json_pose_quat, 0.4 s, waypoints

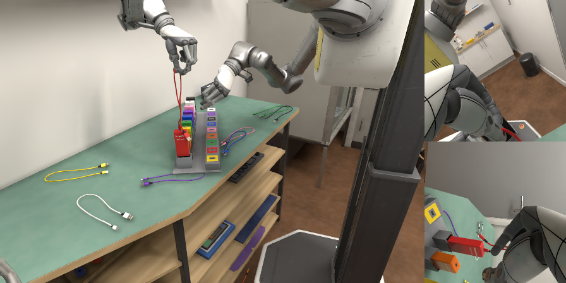R 479 40 1033, 72 27 -64, -35 94 0, 11, tips 15 31 135, 16 70 136, 7 47 80, -11 44 71. L 499 131 1163, -16 15 -98, 94 -26 -19, 0, tips 19 -45 123, 20 -54 123, 7 -49 68, -11 -46 60. Base. Camera 127 865 1373, 33 -82 -48, -94 -35 -4
{"right": {"position": [0.479, 0.040, 1.033], "rotation": [0.416, -0.161, 0.892, 0.076], "gripper": 0.011, "thumb": [0.015, 0.031, 0.135], "index": [0.016, 0.070, 0.136], "middle": [0.007, 0.047, 0.080], "ring": [-0.011, 0.044, 0.071]}, "left": {"position": [0.499, 0.131, 1.163], "rotation": [0.108, -0.795, -0.597, 0.019], "gripper": 0.000, "thumb": [0.019, -0.045, 0.123], "index": [0.020, -0.054, 0.123], "middle": [0.007, -0.049, 0.068], "ring": [-0.011, -0.046, 0.060]}, "base": [0.000, 0.000, 0.000]}

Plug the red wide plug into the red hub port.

{"right": {"index": [0.015, 0.071, 0.135], "ring": [-0.011, 0.043, 0.070]}, "left": {"position": [0.498, 0.131, 1.155], "thumb": [0.023, -0.077, 0.103], "index": [0.027, -0.026, 0.099]}}
